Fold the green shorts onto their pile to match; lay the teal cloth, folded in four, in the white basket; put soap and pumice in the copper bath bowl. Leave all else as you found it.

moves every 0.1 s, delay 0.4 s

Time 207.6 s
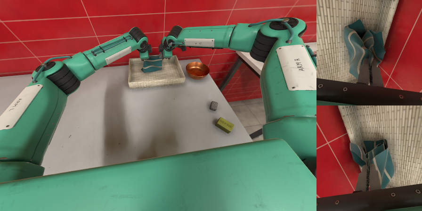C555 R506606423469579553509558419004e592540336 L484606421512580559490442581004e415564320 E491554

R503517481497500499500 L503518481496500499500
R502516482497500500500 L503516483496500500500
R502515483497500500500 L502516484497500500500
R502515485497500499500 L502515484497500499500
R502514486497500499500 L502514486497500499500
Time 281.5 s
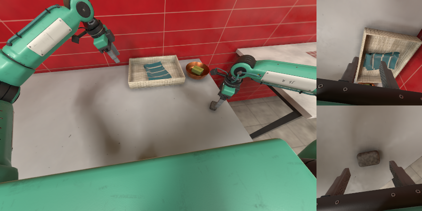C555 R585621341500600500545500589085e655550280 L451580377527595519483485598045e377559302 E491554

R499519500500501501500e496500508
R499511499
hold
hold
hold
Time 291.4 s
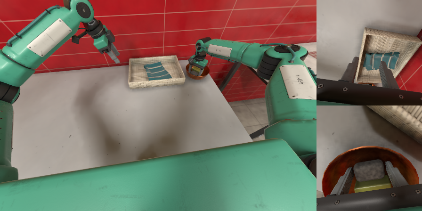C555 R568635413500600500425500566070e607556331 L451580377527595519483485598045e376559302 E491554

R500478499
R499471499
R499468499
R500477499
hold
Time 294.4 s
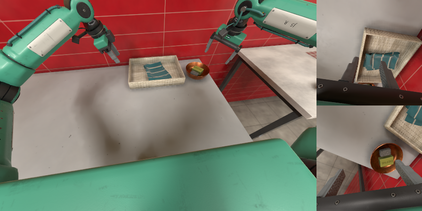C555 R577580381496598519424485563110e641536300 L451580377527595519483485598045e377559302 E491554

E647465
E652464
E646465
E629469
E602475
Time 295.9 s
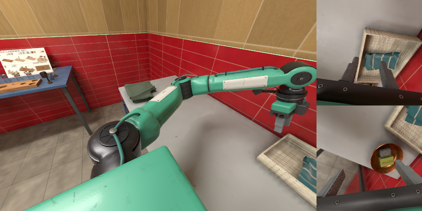C538 R669587202517598510536485592110e613542116 L625587321526595481587485547045e531566367 E563537

hold
hold
hold
hold
hold
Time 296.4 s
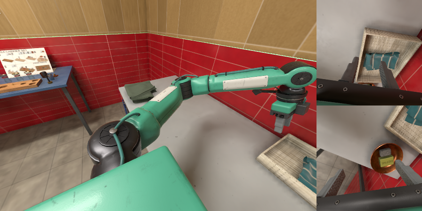C538 R669587202517598510536485592110e613542116 L625587321526595481587485547045e531566367 E563537

done
